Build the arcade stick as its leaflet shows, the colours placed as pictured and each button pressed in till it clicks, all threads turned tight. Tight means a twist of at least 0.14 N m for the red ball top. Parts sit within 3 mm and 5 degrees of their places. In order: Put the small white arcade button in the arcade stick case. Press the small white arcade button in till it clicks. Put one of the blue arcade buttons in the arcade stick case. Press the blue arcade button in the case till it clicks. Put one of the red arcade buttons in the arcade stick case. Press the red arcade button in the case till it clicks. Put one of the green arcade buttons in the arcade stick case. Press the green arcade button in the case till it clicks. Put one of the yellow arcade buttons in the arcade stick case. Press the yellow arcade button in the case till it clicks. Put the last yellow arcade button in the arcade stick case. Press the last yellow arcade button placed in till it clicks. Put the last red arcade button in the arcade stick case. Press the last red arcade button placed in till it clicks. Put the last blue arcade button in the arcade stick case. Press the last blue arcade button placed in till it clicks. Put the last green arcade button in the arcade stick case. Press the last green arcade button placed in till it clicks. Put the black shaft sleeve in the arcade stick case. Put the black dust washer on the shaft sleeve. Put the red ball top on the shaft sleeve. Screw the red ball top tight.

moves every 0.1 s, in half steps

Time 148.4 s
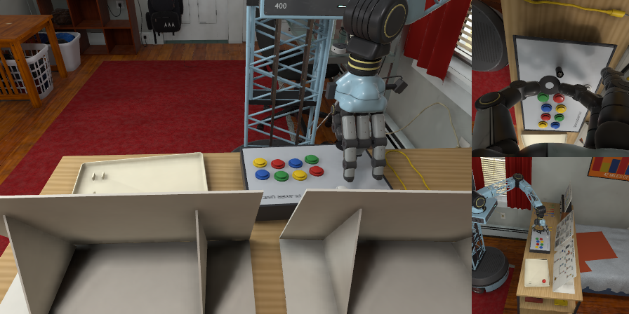C536 R563610414500600500514500401031t500471658i530601674m500524661r470601673e648515487

R504500498500462500500e501494502
R503500496500464500500
R504502494500464500500
R504502496500464500500e502492504
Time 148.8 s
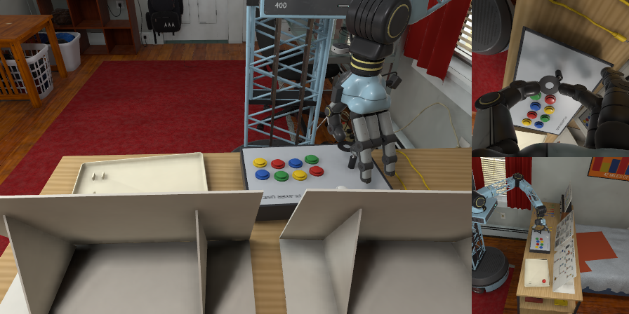C536 R564610413500600501541500409031t500471658i530601674m500524661r470601673e648515487

R503500496500464500500
R503500496500462500500e501496502
R503502496500462500500
R504502496501464502500
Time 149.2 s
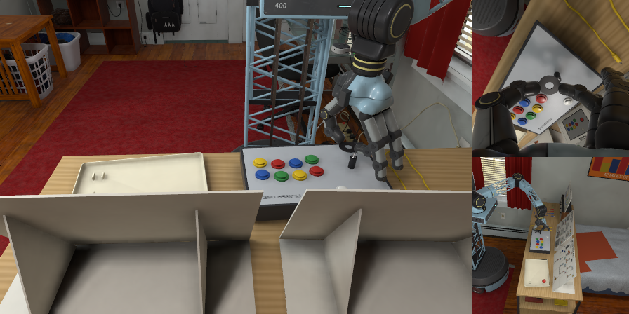C536 R565609412500600501564501423031t500471658i530601674m500524661r470601673e648514487

R504500496500464500500e501496502
R503500496500464500500
R503502496500464500500
R504502496500462500500
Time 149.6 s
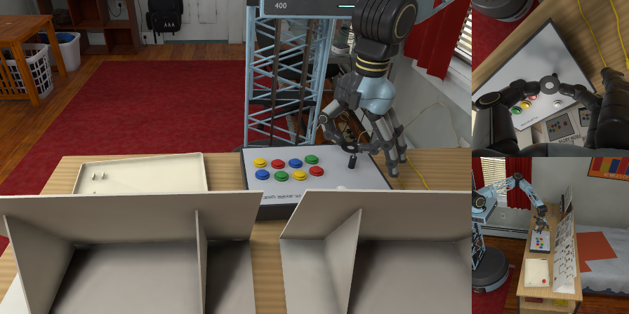C536 R566609411500600501582501443031t500471658i530601674m500524661r470601673e648514487

R503502496500462500500e501496502
R503502496500464500500
R504502496498464501500
R504500496498464501500e503490505
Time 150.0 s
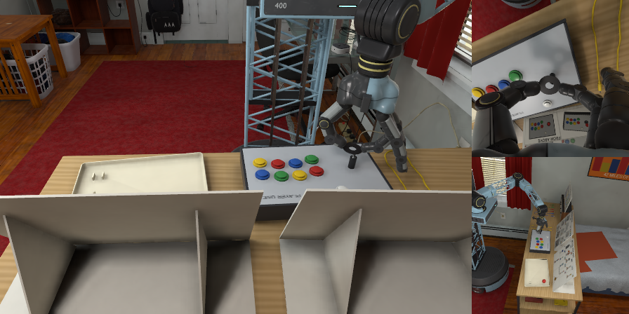C536 R566609410499600500595500468031t500471658i530601674m500524661r470601673e648513487

R504502498500464500500
R504506498500468500500
R501508497500476500500e500500500
R502514499500488500500
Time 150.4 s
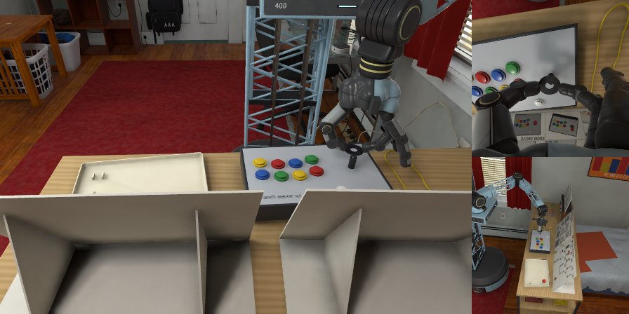C536 R567610410499600500599501488031t500471658i530601674m500524661r470601673e648513487

R502520499500496500500
R500516500
hold
hold
hold
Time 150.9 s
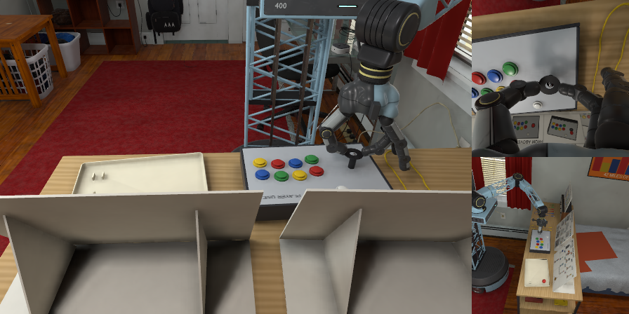C536 R567612410500600500599500489031t500471658i530601674m500524661r470601673e648514487

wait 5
R500504500
R502506499
R502506499
R502506499
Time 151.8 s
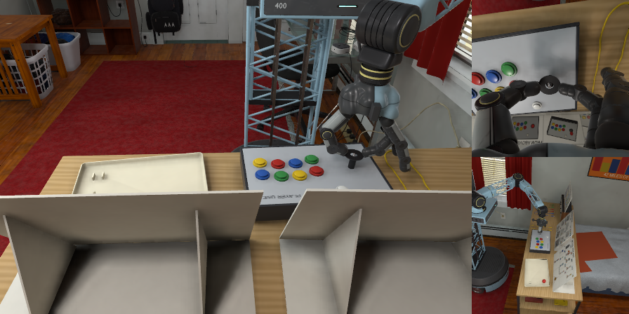C536 R568613410500600500599500489031t500471658i530601674m500524661r470601673e648515487

R500506500
R500508500
R498508501
R498506501
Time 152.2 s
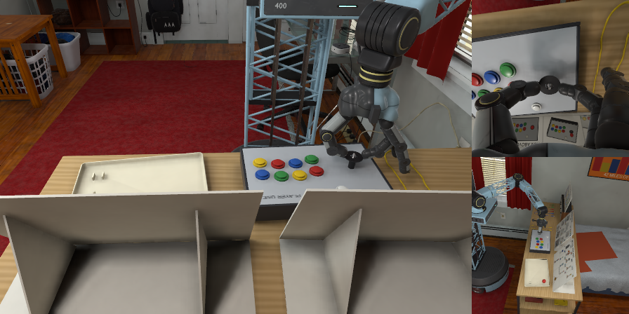C536 R568614410499600500599501489031t500471658i530601674m500524660r470601673e648515487

R500504500
R500504500
hold
hold
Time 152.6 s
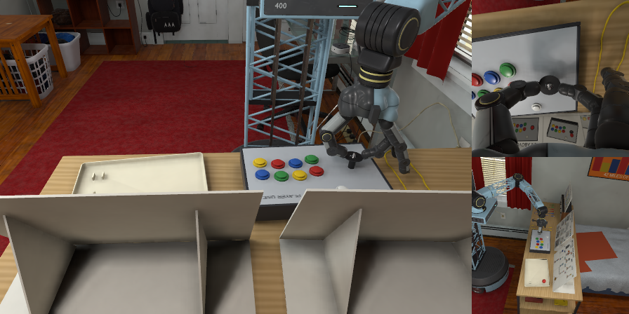C536 R568614410500600500599500489030t500471658i530601674m500524660r470601673e648515487

hold
hold
R500510500
R500518500i500499500m500494497r500499501e499508498
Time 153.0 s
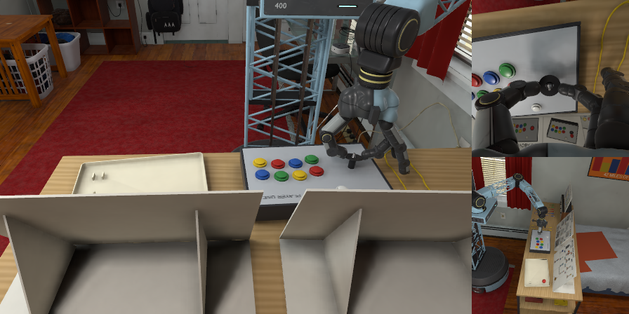C536 R568615410500600500599500489031t500471658i530601674m500524660r470601673e648515487

R500522500e503514501
R500522500
R500520500
R498520501
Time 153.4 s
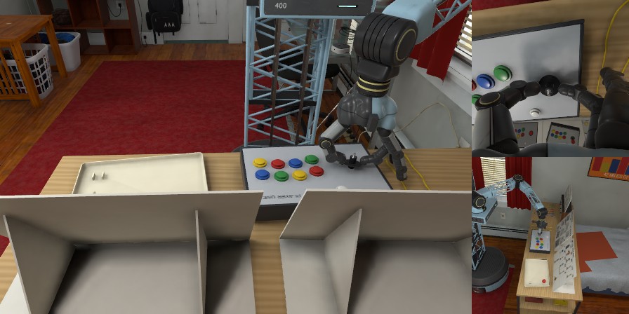C536 R568619410500600500599500489031t500471658i530600674m500524660r470600674e648518487

hold
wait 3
Rt500503499m500495498
Rt500501500m500498500
R500502500500502500500t500499500m500501500
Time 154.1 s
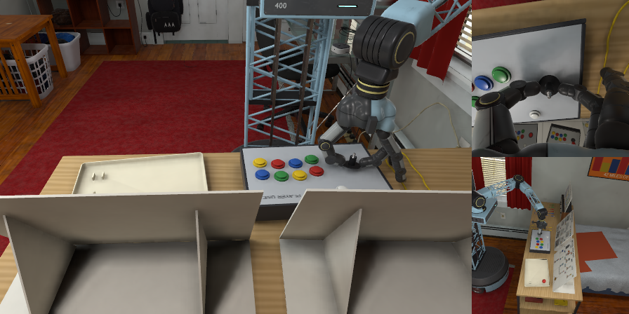C536 R568620410500600500599500489031t500470659i530600674m500524660r470600674e648519486

hold
Rt500498500m500502500
R500502500500502500500t500497500i500508496m500504500r500508495
Rt500494500i500515491m500507500r500516490
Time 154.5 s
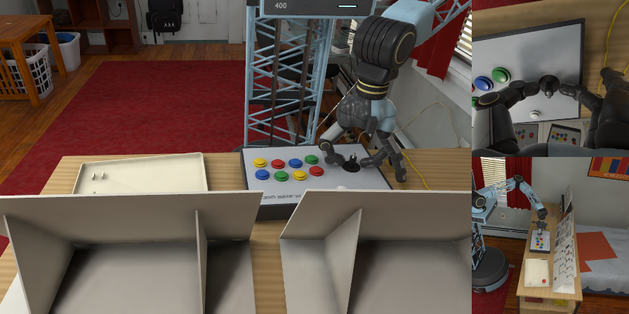C536 R568620410499600500599501488034t500469659i530602673m500526660r470602673e648519486

R499498498t500494500i500516490m500508500r500516489
R497474499t500496500i500515489r500514490
R498450501i500511492r500510492e501468506
R499438503i500507494e503464510
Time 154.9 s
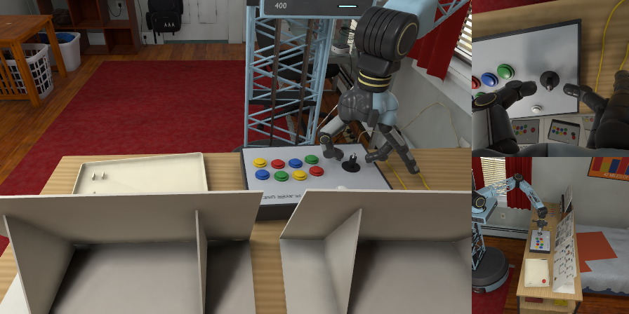C536 R567614410500600500599500487047t500464658i530621660m500534660r470621660e648516487

R501444502r500504497e503466510
R500466500i500502498
hold
hold
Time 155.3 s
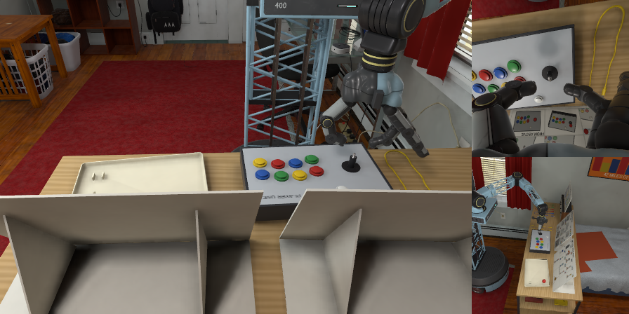C536 R568606410500600500599500487047t500463658i530624657m500534660r470625657e648511488

hold
hold
hold
Rt500494507m500507506
Rt500477517m500524516
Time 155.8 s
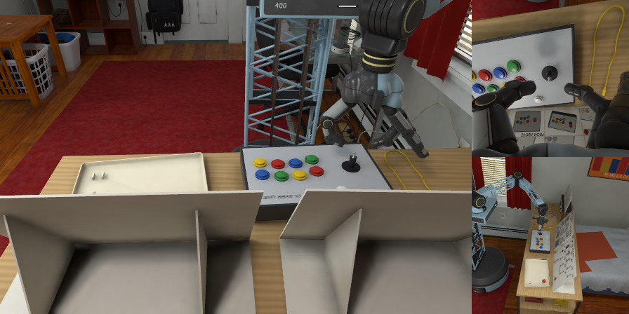C536 R568607410499600500599501487056t500460663i530625657m500539665r470625657e648512488

Rt500459519m500543518
Rt500453510m500546510
Rt500467502
Rt500483497m500513498
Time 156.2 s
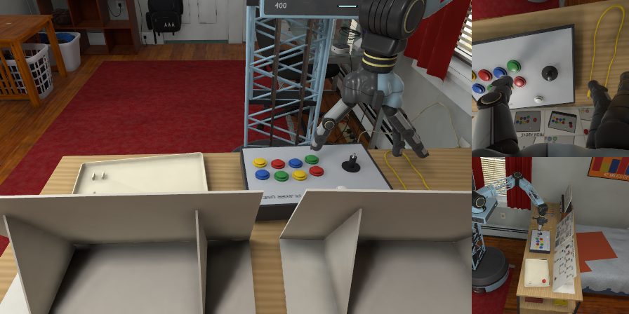C536 R568607410499600500599501487153t500411677i530625657m500589679r470625657e648512488

Rt500494498
hold
R499502498500506500500t500500499m500499500
R499502498500534500500t500504500m500495500e501496502
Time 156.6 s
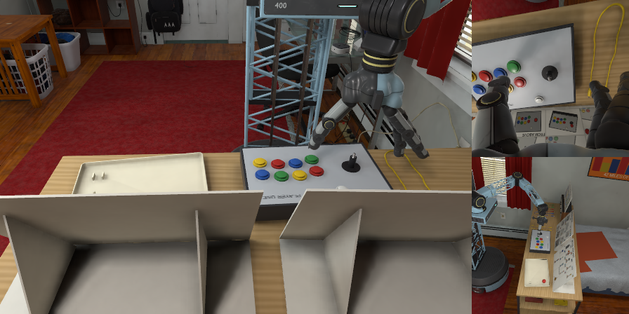C536 R568607410499600500599501483153t500409676i530625657m500589678r470625657e648512488

R500502500500566500500t500507500m500492500e500502500
R500502500500582500500t500509500m500490500e500504500
R500502500500584500500t500510500m500490500e500504500
R497502499499584498500t500509500m500490500e499504498
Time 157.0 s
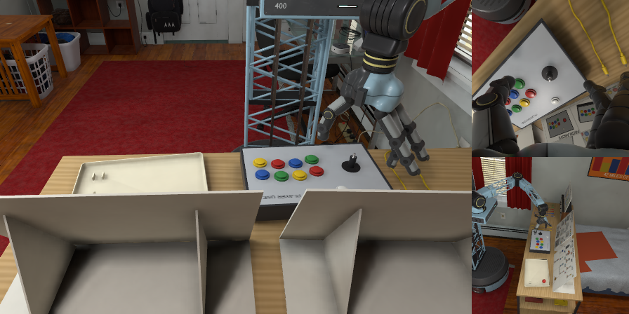C536 R568607409499600501572501431133t500420677i530625657m500576678r470625657e648513488

R498502501499584498500t500507499m500490499e499504498
R498502501499582498500t500506499m500490499
R500502500500582500500t500506500m500489500e500502500
R499500498500584500500t500507500m500489500e500502500
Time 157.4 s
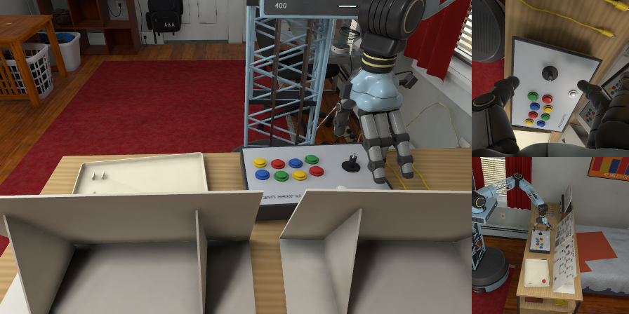C536 R567607410500600501519501402112t500428676i530625657m500563678r470625657e648514488

R500502500499584498500t500508500m500489501e500504500
R493500499499576498500t500509500m500489500
R474496497500552500500t500509500m500489500e488498486
R453492492500532500500t500509500m500489500e478496473
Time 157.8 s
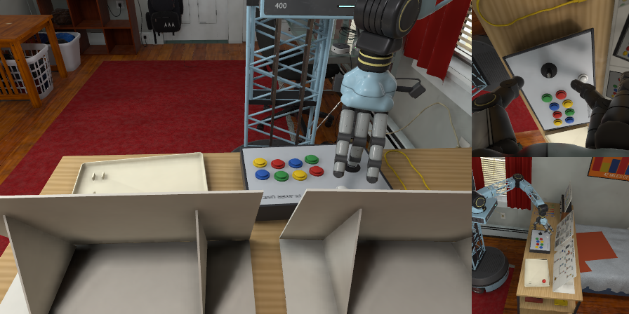C536 R564606409500600501472501404089t500437676i530625657m500549678r470625657e648516487

R434490488500528500500t500509500m500489500e464492460
R422488488500532500500t500509500m500488500e453490450
R417486486500536500500t500509500m500488500e450492449
R417488486500538500500t500509500m500495500e448494450
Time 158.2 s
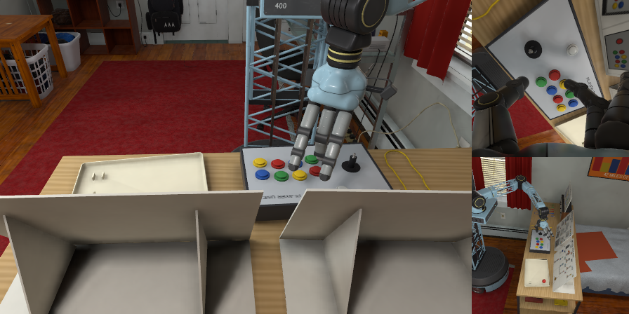C536 R548603406500600501449501414065t500447676i530625657m500536678r470625657e639515477

R417488486500536500500t500510500m500495500e446496451
R414490485498536501500t500511500e444498452
R414492485498538501500t500512500m500498500e444496454
R414494485500538500500t500503500m500498500e439496454
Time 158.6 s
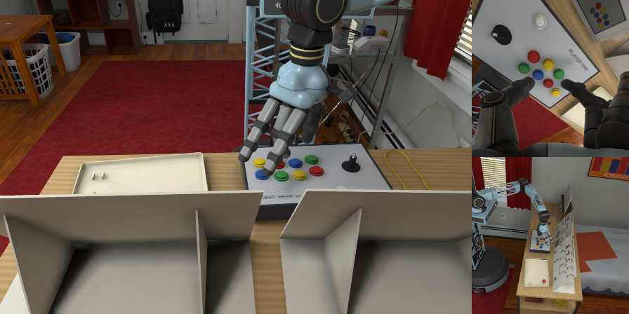C536 R530600403501600501427501431051t500459676i530625657m500533678r470625657e627515467

R412494486500536500500t500506498i500497503m500489497r500498501e435498454
R410494485498536501500t500503500i500501500m500500499r500500499e436498458
R410496485498538501500t500505500m500503501r500501499e432502458
R408496486498538501500t500504500i500499500m500499500r500501500e428500460
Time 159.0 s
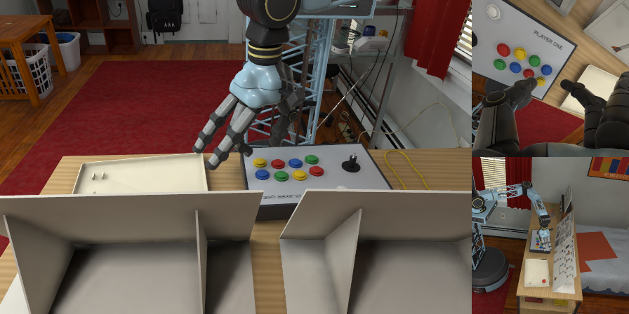C536 R512599400501600501411501454045t500463676i530624657m500531678r470625657e613516457

R405500485500536500500t500501500i500499500m500502501r500501500e425500462
R407498484500536500500t500502500i500502498e421500463
R407500484498536501500t500501500i500503497e423504467
R407504484498538501500i500503497m500502500e419504469
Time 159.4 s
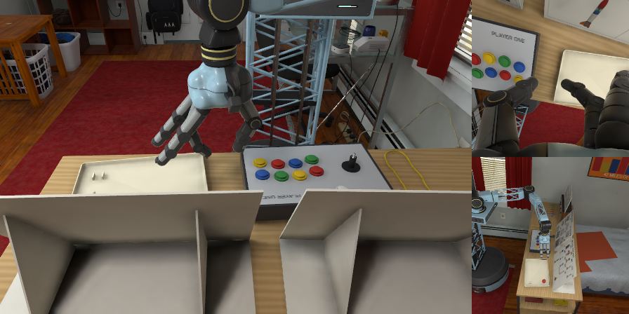C536 R492599396501600501402501479044t500465676i530620661m500532678r470624658e596517449

R410506485498538501500i500503497e419508472
R410510485498536501500i500503497e421504477
R412512486498536501500i500503497e423508480
R414512485498536501500e419508482
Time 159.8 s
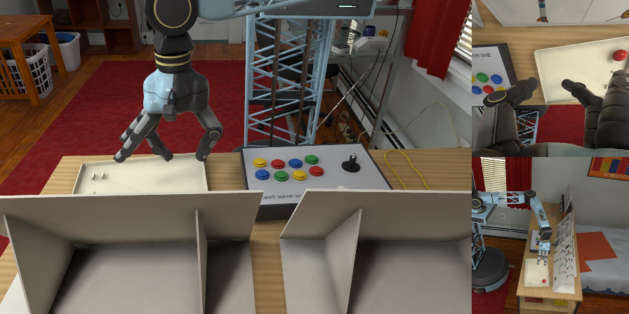C536 R473600393501600501400501507045t500465676i530617663m500533678r470624658e578520443

R414518485498538501500i500507494e419510485
R417520486498538501500e420510489
R417520486498536501500i500508493e419512491
R417524486498536501500i500503497e419516494
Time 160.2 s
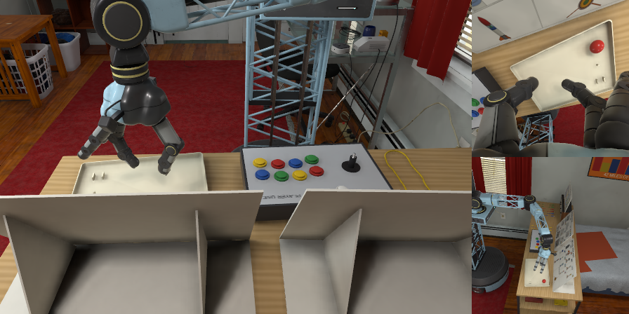C536 R455604390501600501406500533045t500465676i530625657m500533678r470624658e560524440

R419528487498536501500e419520496
R420532488498538501500e420520497
R421536486496538502500e419518503
R422538488496536502500
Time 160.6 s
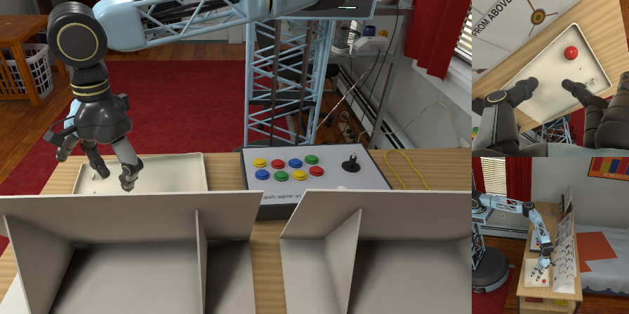C536 R438611387500600501419500558045t500465676i530625657m500533678r470624658e542529440

R423534485496536502500
R428538487497534499500e413522514
R441534489497528499500e431522514
R459526494498520501500
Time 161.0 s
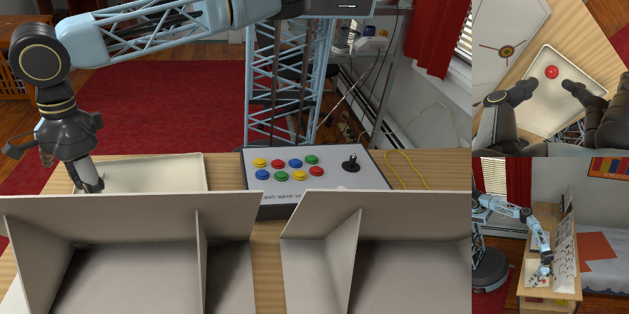C536 R424618384501600500434500575045t500465676i530625657m500533678r470624658e524534443

R482512496
hold
hold
hold
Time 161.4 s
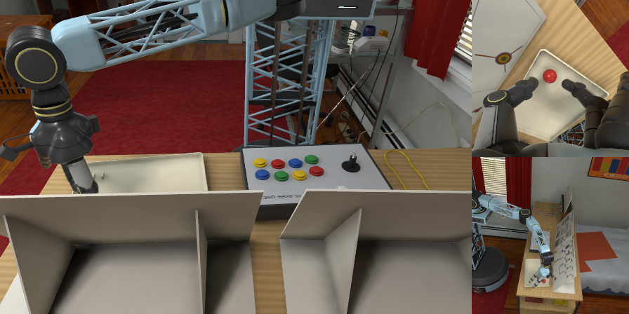C536 R423618384500600500436500577045t500465676i530625657m500533678r470624658e521535444

hold
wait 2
R501518502
R501532502
R501536502
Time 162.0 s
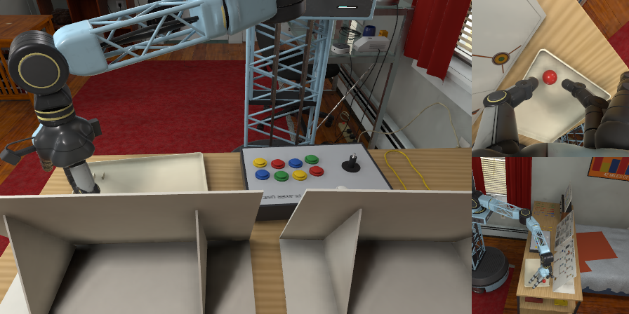C536 R424621384500600500436500577045t500465676i530625657m500533678r470624658e521536444

R500530500
R500528500
R500526500
R500518500e503508501
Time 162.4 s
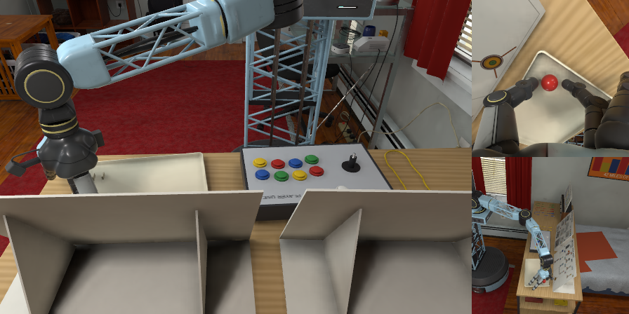C536 R423627384500600500436500577045t500465676i530625657m500533678r470624658e520539444

Re500504500
hold
hold
hold
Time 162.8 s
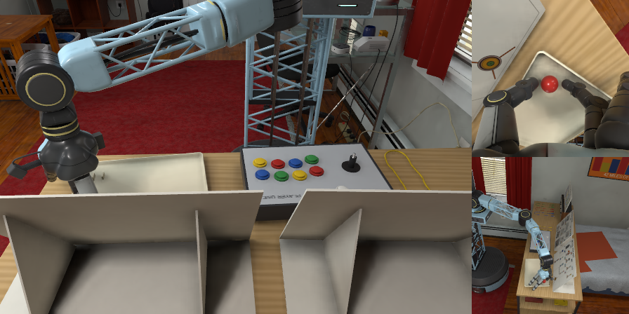C536 R423628384500600500436500577045t500465676i530625657m500533678r470624658e520540444

hold
R500500500
R500500500
R500500500
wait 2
Rt500502500m500498500
R500502500500502500500t500505500m500495500
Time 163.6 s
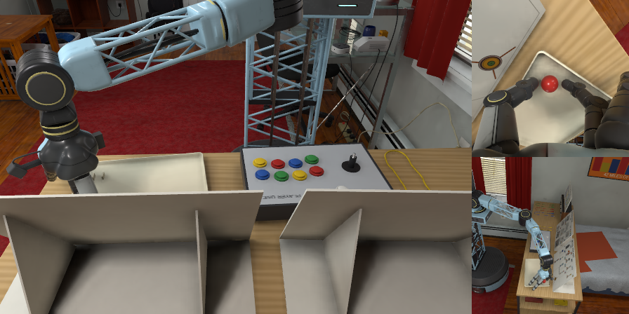C536 R424628384500600500436500577043t500466676i530625657m500532678r470624658e520540444

Rt500508500m500492500
Rt500510500m500490500
R500502500500502500500m500493500
R500498500t500502499i500498501m500496498r500500499
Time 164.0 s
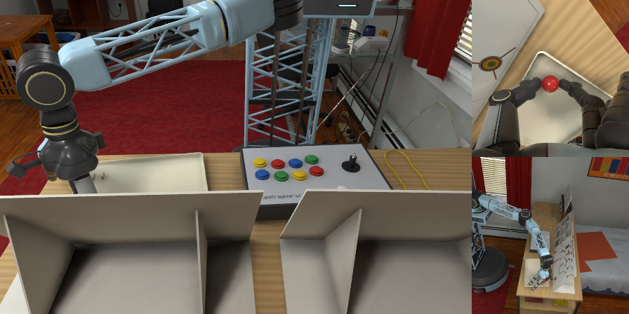C536 R424627384500600500437500578031t500472677i530625657m500526679r470624658e520540444

R498486501t500506497i500493506m500489495r500497503
R501472502t500510496i500493506m500483493r500493506
R505464502500498500500i500492506r500492506
R514462502500492500500t500512496i500492506m500484495r500491507e521476492
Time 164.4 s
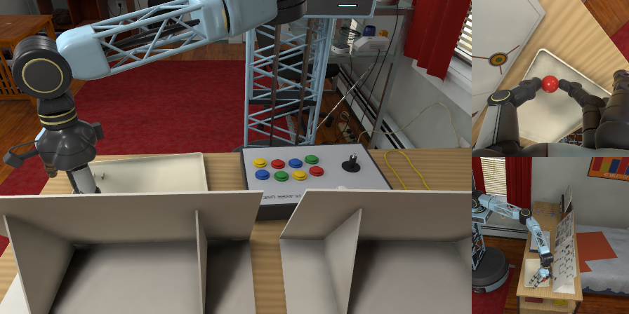C536 R424621384500600499436501577030t500472676i530616664m500524677r470615665e522536444

R531462504500482500500i500492506r500493505e541476488
R552462510500472500500i500492505r500493505e566474485
R564462511500464500500i500492505r500496503
R569462512502462499500t500511497i500492505r500496502
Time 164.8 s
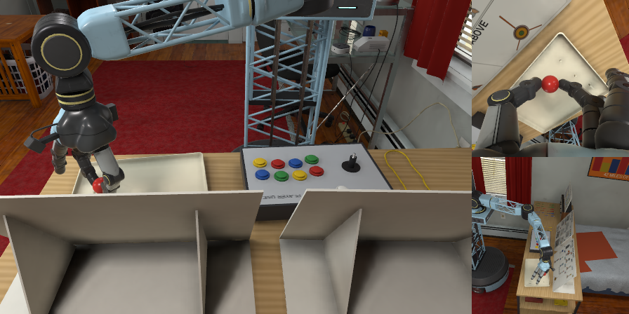C536 R435613386500600498421501561029t500472675i530606670m500525677r470608670e534532441

R571456512503462501500i500492505r500499500e580466491
R573458512503460501500i500491504r500499500
R575460511502460499500i500494503r500495502
R576464513502462499500i500496502r500493504e577466502
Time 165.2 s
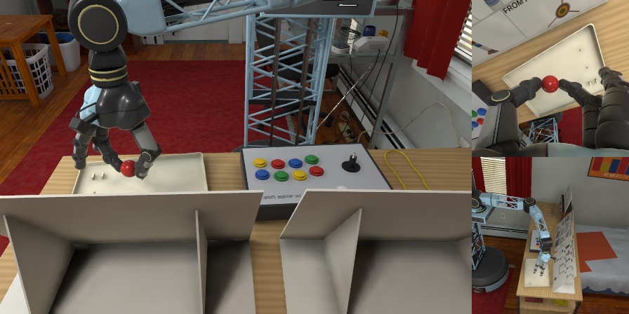C536 R450604389500600498407501537029t500472675i530597675m500525677r470603672e551524440

R574466514502462499500i500497501r500493504e576474504
R576470513503460501500r500494503e575476507
R572474511503460501500e569474508
R573482512504462498500e568480511
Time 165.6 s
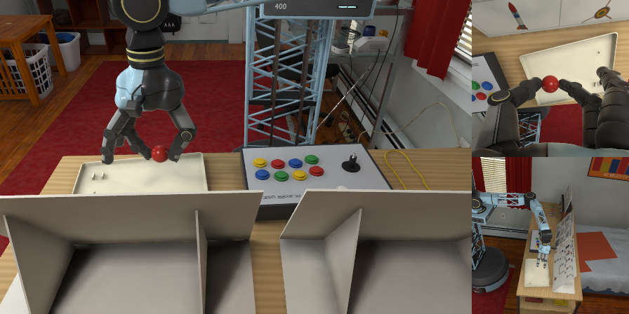C536 R466597392500600499400500509029t500472675i530594676m500525677r470596676e568520441

R571488512504462498500r500498501e564482512
R571494512502462499500e566480516
R573498512502462499500e567484518
R576500513502462499500e568486520
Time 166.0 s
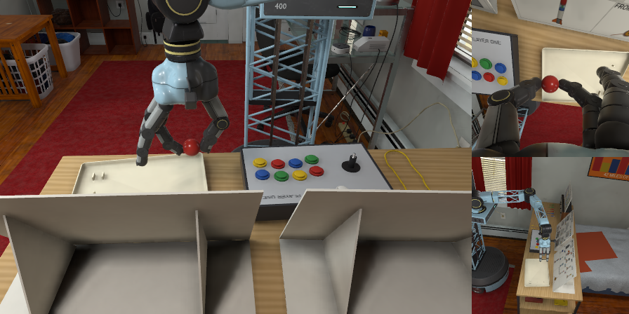C536 R481596394500600499402500481029t500472675i530594676m500525677r470595676e582517445

R578502512502460499500e566486520
R579502514502460499500e571488525
R579502514502462499500e570486528
R576502513500462500500e563486527
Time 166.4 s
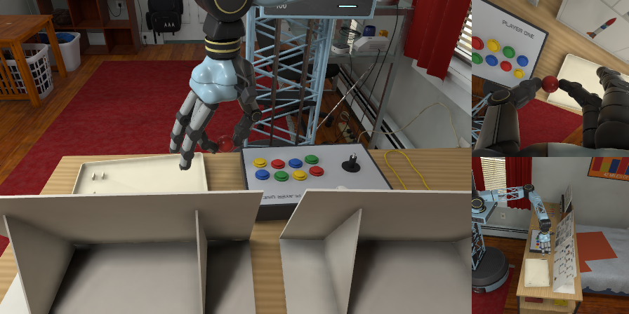C536 R498596397501600500412500453029t500472675i530594676m500525677r470595677e597515450

R573502512500462500500e564486530
R573502512502462499500e560488530
R571502512502462499500e556488530
R565502510502462499500e551484530
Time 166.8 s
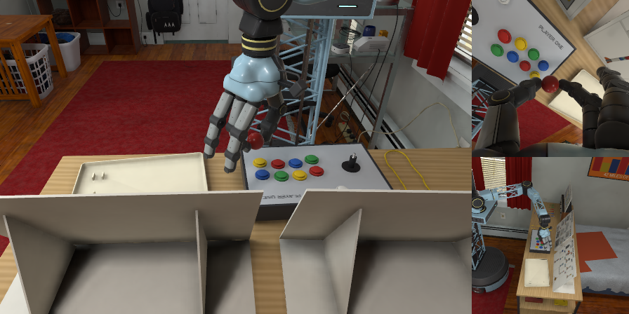C536 R513596400501600500428500430029t500472675i530594676m500525677r470595677e611514456

R562504512502462499500e548490529
R562506512502462499500
R564508511500462500500
R568508511500462500500e549490536
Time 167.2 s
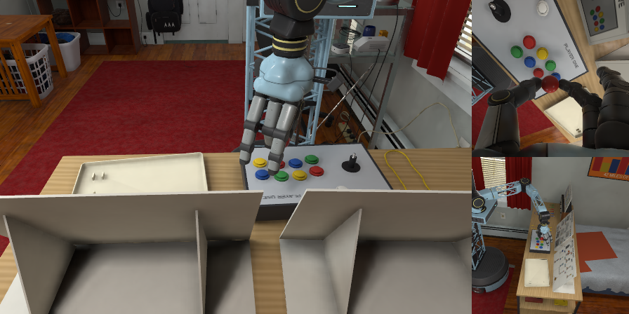C536 R526597402501600500451500413029t500472675i530594676m500525677r470595677e621512463

R572510513501462502500e554496540
R573512512503462501500e552494541
R576514513502462499500e550496542
R581516513502462499500e553494547
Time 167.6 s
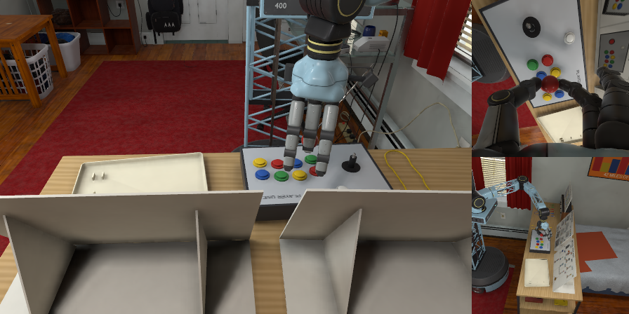C536 R542599405500600501477501403029t500472675i530594676m500525677r470595677e632512471

R586518515500462500500e556494553
R586516515500462500500e554496554
R579518514500462500500e547498550
R571518512502462499500e540498545
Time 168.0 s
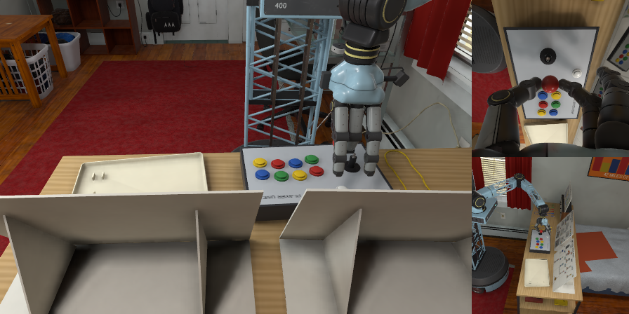C536 R560602408500600500505500400029t500472675i530594676m500525677r470595677e643512482

R556514510502470499500
R540510509502478499500
R521506505499488498500
hold
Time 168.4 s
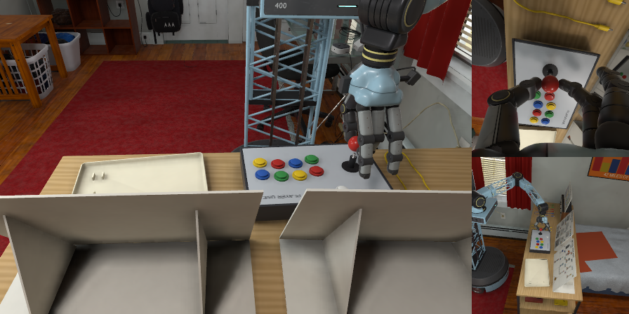C536 R567604409500600501519501402029t500472675i530594676m500525677r470595677e648512488

hold
hold
hold
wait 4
R502508499
